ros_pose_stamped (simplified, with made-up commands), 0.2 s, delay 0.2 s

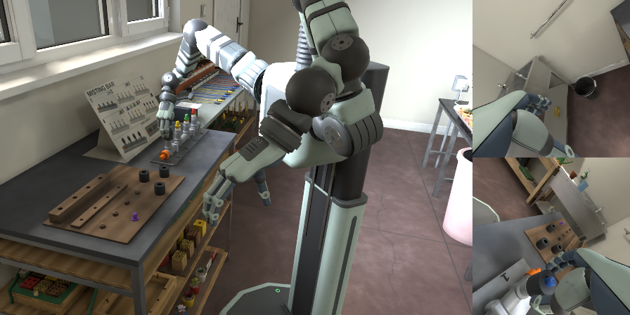R 279 -534 112, -1 0 -100, 54 84 0, 44, tips 13 11 104, 20 67 105, 5 68 105, -9 34 55. L 407 352 345, 0 0 -100, -100 0 0, 81, tips 13 10 103, 18 -89 104, 3 -89 105, -11 -90 102. Base. Camera 631 789 662, -40 -81 -43, -91 42 5
right_pose: {position: {x: 0.2788, y: -0.5338, z: 0.1123}, orientation: {x: -0.284, y: -0.959, z: 0.000, w: 0.003}}
right_gripper: {position: 0.0441}
right_thumb: {thumb_x: 0.0125, thumb_y: 0.0111, thumb_z: 0.1044}
right_index: {index_x: 0.0197, index_y: 0.0674, index_z: 0.1050}
right_middle: {middle_x: 0.0051, middle_y: 0.0680, middle_z: 0.1052}
right_ring: {ring_x: -0.0087, ring_y: 0.0336, ring_z: 0.0551}
left_pose: {position: {x: 0.4072, y: 0.3517, z: 0.3445}, orientation: {x: 0.707, y: -0.707, z: -0.001, w: 0.000}}
left_gripper: {position: 0.0806}
left_thumb: {thumb_x: 0.0126, thumb_y: 0.0103, thumb_z: 0.1033}
left_index: {index_x: 0.0178, index_y: -0.0890, index_z: 0.1043}
left_middle: {middle_x: 0.0034, middle_y: -0.0895, middle_z: 0.1053}
left_ring: {ring_x: -0.0106, ring_y: -0.0901, ring_z: 0.1021}
base: {forward: 0.0000, left: 0.0000, turn_left: 0.000}

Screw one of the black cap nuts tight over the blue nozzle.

right_pose: {position: {x: 0.2781, y: -0.5343, z: 0.1123}, orientation: {x: 0.173, y: -0.985, z: -0.001, w: 0.001}}
right_thumb: {thumb_x: 0.0122, thumb_y: 0.0108, thumb_z: 0.1044}
right_middle: {middle_x: 0.0053, middle_y: 0.0681, middle_z: 0.1051}
left_pose: {position: {x: 0.4074, y: 0.3518, z: 0.3444}, orientation: {x: 0.707, y: -0.707, z: 0.000, w: 0.000}}
